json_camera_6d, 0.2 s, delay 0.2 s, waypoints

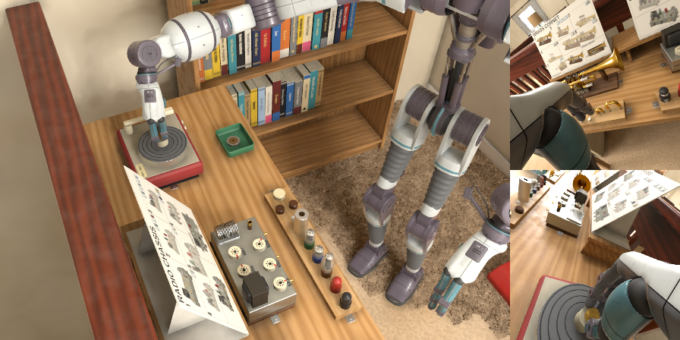R -300 -118 1786, 0 64 77, 9 76 -64, 14, tips 20 38 153, 34 72 154, 9 72 155. L 468 276 1343, 0 66 75, 68 -55 48, 119, tips 21 14 152, 30 -130 154, 6 -130 154. Base. Camera 1404, 0 -66 -75
{"right": {"position": [-0.300, -0.118, 1.786], "rotation": [0.996, -0.069, 0.054, 0.088, 0.762, -0.642], "gripper": 0.014, "thumb": [0.020, 0.038, 0.153], "index": [0.034, 0.072, 0.154], "middle": [0.009, 0.072, 0.155]}, "left": {"position": [0.468, 0.276, 1.343], "rotation": [-0.734, -0.506, 0.452, 0.679, -0.552, 0.485], "gripper": 0.119, "thumb": [0.021, 0.014, 0.152], "index": [0.030, -0.130, 0.154], "middle": [0.006, -0.130, 0.154]}, "base": [0.000, 0.000, 0.000]}

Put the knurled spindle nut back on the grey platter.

{"right": {"position": [-0.298, -0.116, 1.787], "rotation": [0.817, 0.438, -0.376, -0.577, 0.616, -0.536], "gripper": 0.000, "thumb": [0.022, 0.052, 0.149], "index": [0.033, 0.066, 0.152], "middle": [0.009, 0.067, 0.152]}, "left": {"position": [0.467, 0.276, 1.342], "rotation": [-0.734, -0.507, 0.451, 0.679, -0.554, 0.483], "gripper": 0.119, "thumb": [0.021, 0.013, 0.152], "index": [0.030, -0.130, 0.154], "middle": [0.006, -0.130, 0.154]}, "base": [0.000, 0.000, 0.000]}
